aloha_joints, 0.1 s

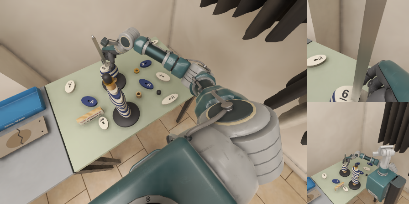R joints 42 36 -38 86 62 -58 26, 637 -102 147, -7 48 -88, 99 16 1, 29, tips 15 16 124, 15 75 125, 7 45 62, -10 43 56, -22 42 51. Torso joints 713. Base. Head -34 63. Camera 105 -39 654, 37 -25 -89, -57 -82 0
[0.733, 0.628, -0.661, 1.502, 1.085, -1.010, 0.459, 0.30, 0.015, 0.016, 0.124, 0.015, 0.075, 0.125, 0.007, 0.045, 0.062, -0.010, 0.043, 0.056, -0.022, 0.042, 0.051, 0.713, 0.000, 0.000, 0.000, -0.601, 1.101]

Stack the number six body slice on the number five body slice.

[0.733, 0.627, -0.662, 1.501, 1.084, -1.010, 0.460, 0.33, 0.014, 0.015, 0.124, 0.015, 0.076, 0.125, 0.007, 0.045, 0.062, -0.010, 0.043, 0.056, -0.021, 0.042, 0.051, 0.713, 0.000, 0.000, 0.000, -0.601, 1.100]
